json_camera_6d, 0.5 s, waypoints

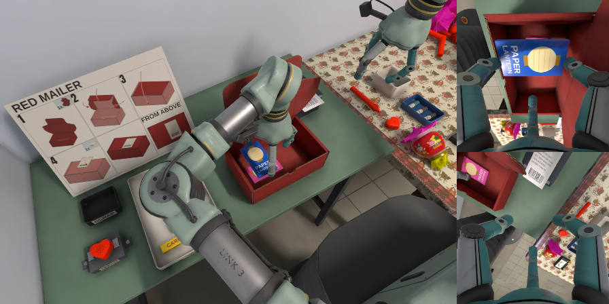R 351 -201 646, -13 49 86, 87 -36 33, 74, tips 0 -45 146, 39 23 146, -39 23 146. L 109 -3 700, 7 55 83, -84 -42 35, 101, tips 0 63 146, 54 -33 146, -42 -25 147. Base. Camera 707, -8 -55 -83
{"right": {"position": [0.351, -0.201, 0.646], "rotation": [-0.478, -0.792, 0.378, 0.869, -0.365, 0.335], "gripper": 0.074, "thumb": [0.000, -0.045, 0.146], "index": [0.039, 0.023, 0.146], "middle": [-0.039, 0.023, 0.146]}, "left": {"position": [0.109, -0.003, 0.700], "rotation": [-0.544, 0.721, -0.430, -0.836, -0.420, 0.353], "gripper": 0.101, "thumb": [0.000, 0.063, 0.146], "index": [0.054, -0.033, 0.146], "middle": [-0.042, -0.025, 0.147]}, "base": [0.000, 0.000, 0.000]}

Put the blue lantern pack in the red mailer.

{"right": {"position": [0.351, -0.201, 0.645], "rotation": [-0.479, -0.793, 0.378, 0.869, -0.366, 0.334], "gripper": 0.074, "thumb": [0.000, -0.045, 0.146], "index": [0.039, 0.023, 0.147], "middle": [-0.039, 0.023, 0.147]}, "left": {"position": [0.134, -0.022, 0.714], "rotation": [-0.533, 0.726, -0.434, -0.843, -0.411, 0.348], "gripper": 0.088, "thumb": [0.000, 0.052, 0.147], "index": [0.042, -0.021, 0.147], "middle": [-0.041, -0.024, 0.147]}, "base": [0.000, 0.000, 0.000]}
